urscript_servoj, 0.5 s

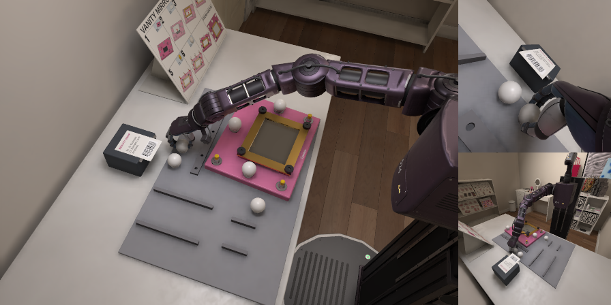R joints 80 13 -110 44 76 -34 37, 686 -74 38, 0 0 -100, 99 17 0, 32, tips 13 16 105, 20 60 106, 5 61 105, -8 34 51, -17 33 46. Torso joints 669. Base. Camera 374 517 943, 15 -55 -82, -95 -32 4
servoj([1.3883, 0.2227, -1.9225, 0.7709, 1.3266, -0.5985, 0.6433])
rq_move(154)
set_thumb([0.013, 0.016, 0.105])
set_index([0.020, 0.060, 0.106])
set_middle([0.005, 0.061, 0.105])
set_ring([-0.008, 0.034, 0.051])
set_little([-0.017, 0.033, 0.046])
set_torso([0.669])
set_base([0.000, 0.000, 0.0000])

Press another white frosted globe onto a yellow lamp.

servoj([1.5479, 0.3963, -1.9897, 1.1986, 1.2305, -0.6308, 0.7864])
rq_move(201)
set_thumb([0.016, 0.050, 0.091])
set_index([0.018, 0.041, 0.100])
set_middle([0.004, 0.043, 0.098])
set_ring([-0.008, 0.034, 0.048])
set_little([-0.018, 0.034, 0.044])
set_base([0.000, 0.000, 0.0001])
